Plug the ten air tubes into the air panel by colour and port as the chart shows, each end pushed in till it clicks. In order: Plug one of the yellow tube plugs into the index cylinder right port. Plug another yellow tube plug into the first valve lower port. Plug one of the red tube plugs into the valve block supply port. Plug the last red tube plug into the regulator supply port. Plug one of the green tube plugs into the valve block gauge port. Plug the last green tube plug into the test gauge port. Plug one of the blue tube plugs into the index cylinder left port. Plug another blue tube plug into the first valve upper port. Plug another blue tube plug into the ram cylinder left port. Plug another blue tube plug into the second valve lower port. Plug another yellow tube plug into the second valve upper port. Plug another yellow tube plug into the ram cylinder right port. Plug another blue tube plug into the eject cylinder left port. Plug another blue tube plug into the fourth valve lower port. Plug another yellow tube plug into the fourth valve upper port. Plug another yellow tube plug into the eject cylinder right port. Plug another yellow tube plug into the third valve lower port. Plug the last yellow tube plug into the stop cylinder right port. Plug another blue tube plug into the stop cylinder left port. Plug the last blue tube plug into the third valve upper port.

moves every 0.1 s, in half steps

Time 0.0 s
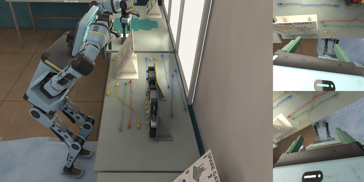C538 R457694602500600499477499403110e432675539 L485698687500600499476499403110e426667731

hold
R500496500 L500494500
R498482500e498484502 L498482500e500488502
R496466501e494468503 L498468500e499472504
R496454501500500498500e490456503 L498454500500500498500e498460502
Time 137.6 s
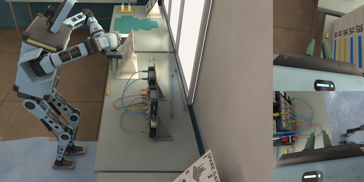C538 R462742631501576435400499498026e435678597 L433774752502577564600501496026e398699775

B466529500
R500500498 B471526500
B478520500
B486512500
B494505500
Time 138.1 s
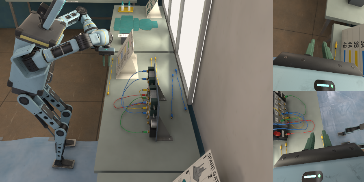C538 R449742643501576435400500498026e421678609 L420774763502577564600501496026e384699787

hold
hold
hold
hold
hold
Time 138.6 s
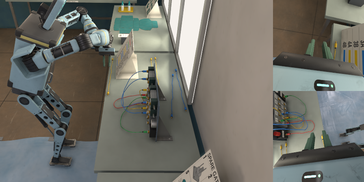C538 R450742642501576435400499498026e420678609 L421774763502577564600501496026e384699787

hold
hold
R500522500e498500508 L520500498
R500546500e498506516 L540500494
R502570500e504528514 L560500492
R502586500e508546508 L574500490500500498500
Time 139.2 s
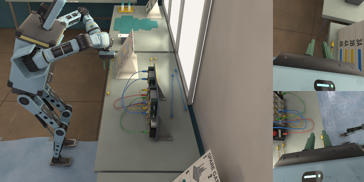C538 R450751642501576435400499498026e420681612 L428774762502577564600502496026e389699784

R500596500e512564510 L586498487
R500602498 L584506489502500498500
R500598498 L568524498
R500590500502500498500 L548544508
R498576502 L524552514
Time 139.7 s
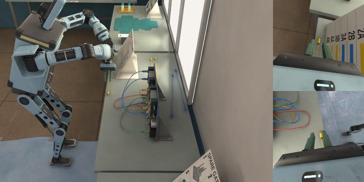C538 R450777642501576436400499498026e422699615 L448779761502576564600500496026e400701775

R500560500 L508546514
R500538498 L500532510
R500524498 L498520506
L500510502
hold
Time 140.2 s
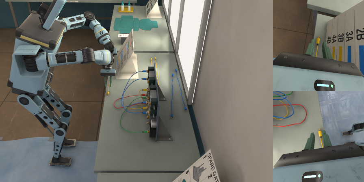C538 R449787641501577436400500498026e422706616 L449787763503576564600500496026e401705775

hold
hold
R500500500
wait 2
R498520496e500524494 L500518510
R498540490e500542488 L502536520
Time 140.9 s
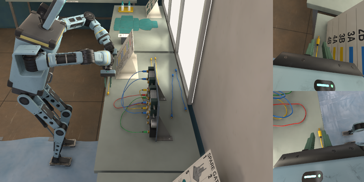C538 R449790641501577436400500498026e422708615 L449790765502576564600500496026e401706774

R498548488e498544492 L504544520e496532502
R500546490498500498500e496542494 L504542516e492538504
R498538492e496538496 L502536514
R498530494500500500500e496530496 L500528508
R500518498 L502516502500502500500
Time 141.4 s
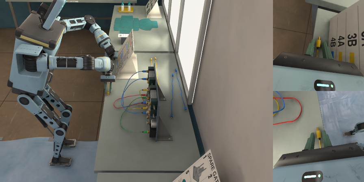C538 R449799639502576435400500498026e421718614 L449799768502577564600500496026e400713774

R500512500 L500512500
R500506500
hold
hold
R500504500500500500474 L500504500500500500474
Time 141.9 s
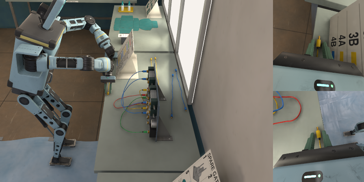C538 R449801639501576435400500498025e421719614 L450800768503576565600500495026e400713774

hold
hold
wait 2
L502504500498500500500
hold
hold
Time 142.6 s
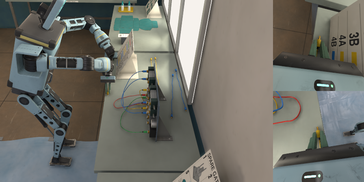C538 R449801639501576435400500498012e421719614 L449800768503576564600500496012e400713774

R502482504 L502482498
R504460506 L502460492
R504440504500492500500 L504436476500506500500
R502436498500482500500 L504428460500514500500
R504448488500472500500 L508432442500524500500
